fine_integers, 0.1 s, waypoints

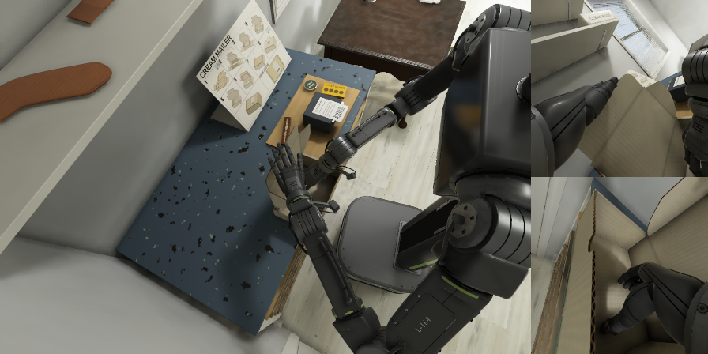R 388 24 814, 6 -4 -100, 70 71 1, 69, tips 11 -3 105, 18 80 105, 3 79 105, -10 81 102, -23 81 89. L 440 88 1032, 31 -45 -84, -49 68 -54, 25, tips 46 -87 63, 23 -121 81, 4 -129 86, -15 -121 82, -33 -102 73. Base. Camera 313 391 1759, 25 -34 -91, -94 -31 -14
38841,2414,81389,11640,28446,-266,6934,1086,-260,10450,1810,8007,10502,288,7861,10491,-1041,8100,10237,-2332,8132,8924,44041,8793,103156,-8728,27273,-8088,2519,4642,-8696,6283,2264,-12065,8134,397,-12886,8590,-1469,-12115,8217,-3324,-10204,7328,0,0,0

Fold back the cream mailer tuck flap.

38681,2144,80386,11621,28480,-427,6758,1260,-5,10471,1793,7900,10557,300,7966,10556,-1033,8041,10229,-2342,8144,8934,42614,9271,102638,-8734,27276,-8073,2487,4669,-8661,6269,2288,-12050,8132,398,-12826,8639,-1492,-12110,8222,-3376,-10285,7205,-14,-12,3
